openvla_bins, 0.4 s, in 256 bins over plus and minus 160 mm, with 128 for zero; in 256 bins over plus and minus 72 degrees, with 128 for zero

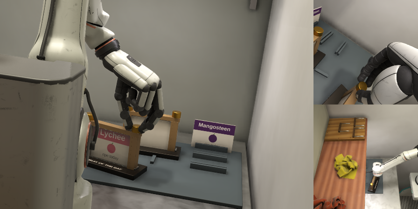R -50 48 1339, -7 96 27, 98 12 -15, 16, tips 21 46 177, 34 84 178, 9 83 178, -14 61 79, -31 59 72. Base. Camera 563, 12 -96 -27

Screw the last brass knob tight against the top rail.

128 128 129 118 205 150 2 129 127 129 128 128 128 128 128 128 128 128 128 128 128 128 128 128 128
